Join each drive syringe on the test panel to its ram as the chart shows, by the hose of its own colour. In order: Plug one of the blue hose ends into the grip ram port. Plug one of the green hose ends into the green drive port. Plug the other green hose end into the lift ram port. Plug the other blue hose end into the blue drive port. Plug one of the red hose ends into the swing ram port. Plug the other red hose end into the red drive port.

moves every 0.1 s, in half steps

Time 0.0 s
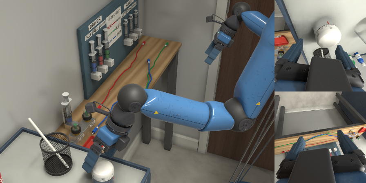C536 R570699583452588494482484403094e655662532 L468690428457590493450470419094e567663448

R500500500500500500460 L500500500500500500460
R496502500504494500460 L503496505497506499460
R489504502512484497460 L508492516492516498460
R480508505526468493500 L513490534483532499500
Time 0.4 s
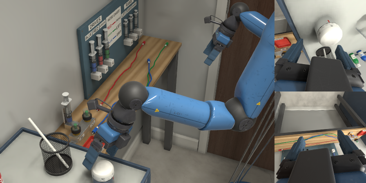C536 R569699583453588495487488402094e655663534 L469690430457590492446468422094e568663448

R466514509540448490500 L521486555471552499500
R457516510548434487500 L527490568463566497460
R453516512552428485500 L529500576460572496462
R453516512551428483500 L529514576460574496500
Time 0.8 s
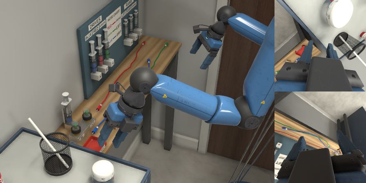C536 R560703585461592507533521408090e651665542 L474688444455589489418454465041e575665452

R453516512550426482460 L529526576457576495500
R452514510550426479460 L528534574458576497500
R452514510550426479471 L528540574458574497500
R452514510550424479500 L528544574457574498500
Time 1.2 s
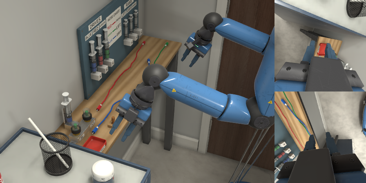C536 R550706587467592523579540454033e644666548 L480695460451586488415456530032e585666454

R453512512549424477500 L529546576458574500500
R453512512548426476500 L529546576458574500500
R453512512549428473500 L528546574456574501500
R454512509549430473500 L526542571457572502500
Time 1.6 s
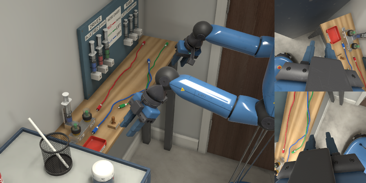C536 R538710590466585540593524526032e637667551 L487706479443582489454480586032e592667453

R456512508546432475500 L524536567460566503500
R464508506539444479500 L520526553469552502500
R477504504527464486500 L513516534479534501500
R488502503514480492500 L509506518488520500500
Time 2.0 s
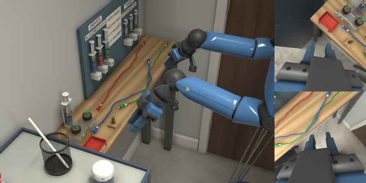C536 R531711591462579548580502560032e633667552 L491711489439579492485498599032e595667451

hold
L501500502
hold
hold
B502498500
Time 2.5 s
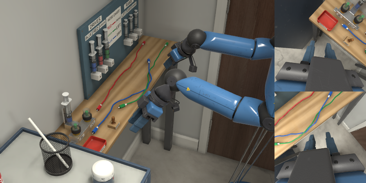C536 R531712592462579548578500563032e632667552 L491712490439579493488500599032e595667451

B507491500
B513482500
B520474500
B526467499
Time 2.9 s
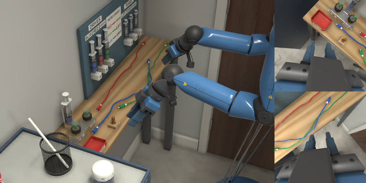C536 R529711601462579548578500563032e630667560 L489711499439579493488500599032e593667459

B530461499
B533457499
B536454500
B537453500
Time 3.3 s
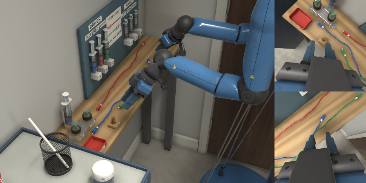C536 R523712626462579548578500562032e625667583 L483712524439579493489500599032e587667482

B536453500
B535454499
B532458499
B529463499
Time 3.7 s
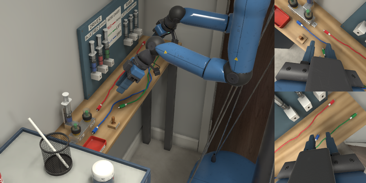C536 R517712651462579548578500562032e619667608 L477712549439579493489500599032e581667507

B523470500
B518477500
B511485500
B505493500
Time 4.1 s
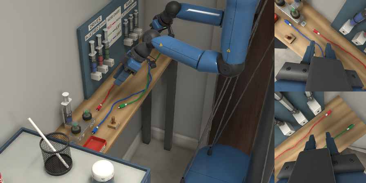C536 R514712662462579548578500562032e616667621 L474712560439579493489500599032e577667520

L501498495
R501496495
hold
hold
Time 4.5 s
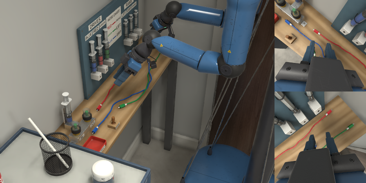C536 R515711661462579548578500562032e616667621 L474711559439579493489500599032e577667520

hold
hold
hold
hold
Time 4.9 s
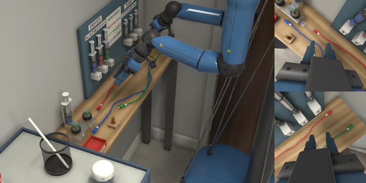C536 R514712661462579548578500562032e616667621 L474712560439579493489500599032e577667520

hold
R497498488500510500500 L503506498500496500500
R493500476500524500500 L506514499500488500500
R487502456500544500500 L512526497500478500500
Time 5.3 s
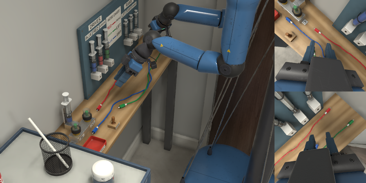C536 R514712658468579553586500552032e613666621 L475714559439579489482500598032e577667520

R483504440502560499500 L515536493500470500500
R483512433503568501500 L520544490500466500500
R486526438503566501500 L523546491500462500500
R492554460500546500500 L524544493500462500500
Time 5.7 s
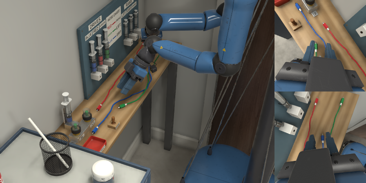C536 R510715645493578563599500511032e593663618 L479722557443579475460500592032e574667522

R500574484500524500500 L520540495500468500500
R503566498498512501500 L517528497500476500500
R503544501498506501500 L512516500500484500500
R502520499 L506508499
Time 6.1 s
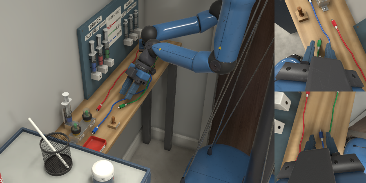C536 R510729644502577563600500498032e585660616 L483729557449578465443500582032e571666525

L502502499
R501500497
hold
R501502502500500500497 L500500500
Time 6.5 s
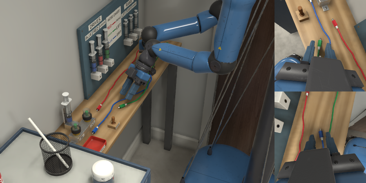C536 R510729643501578563600500498032e585660616 L483729556449579465443500582032e571666525

R501508506 L497508499
R499516510500498500500 L493518497
R498530513500496500500 L490530495500502500500
R500540516500494500500 L488538491
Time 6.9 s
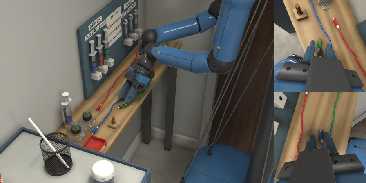C536 R510733645501578563600500499029e584660617 L481733556449579465443500583032e570666526

R500536512 L491536494
R500526504 L496526498
R500516500 L500516500
R500510500 L500510500
